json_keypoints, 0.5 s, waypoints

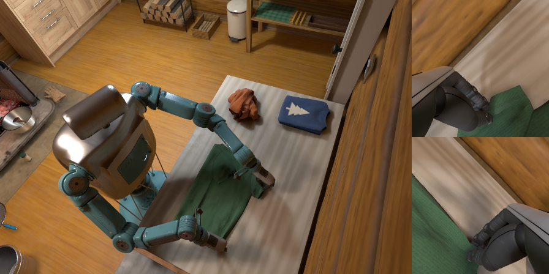R 645 -171 16, 0 1 -100, 100 1 0, 0, tips 15 35 124, 22 50 125, 8 50 125. L 728 159 16, 1 0 -100, -100 0 -1, 0, tips 14 -37 125, 22 -50 126, 5 -50 125. Base. Camera 825 -354 1223, -32 45 -83, 89 43 -11
{"right": {"points": [644.7, -172.0, 135.7, 634.6, -171.4, 15.7, 654.6, -171.3, 15.7], "thumb": [15.4, 35.0, 124.4], "index": [21.7, 49.6, 125.4], "middle": [8.3, 50.0, 124.9]}, "left": {"points": [727.4, 159.0, 135.7, 718.3, 158.8, 15.6, 738.3, 158.9, 15.8], "thumb": [14.4, -36.9, 124.9], "index": [21.7, -50.3, 125.7], "middle": [5.2, -49.7, 124.9]}, "base": [0.0, 0.0, 0.000]}

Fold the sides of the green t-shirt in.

{"right": {"points": [632.6, -171.2, 145.8, 631.0, -171.5, 25.4, 650.9, -171.5, 26.8], "thumb": [19.9, 72.1, 105.9], "index": [17.6, 25.3, 112.0], "middle": [5.4, 39.0, 118.5]}, "left": {"points": [714.8, 160.5, 170.8, 704.6, 159.6, 50.8, 724.6, 159.6, 50.8], "thumb": [20.2, -74.4, 105.9], "index": [18.2, -26.8, 113.5], "middle": [5.4, -38.7, 118.8]}, "base": [0.0, 0.3, 0.000]}
